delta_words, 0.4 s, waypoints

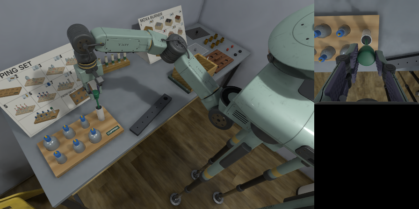R -200 559 478, 0 100 0, 74 0 67, 30. Base. Camera 1610, 9 79 61, 99 -11 0

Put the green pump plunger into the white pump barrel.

R down 45 close 6
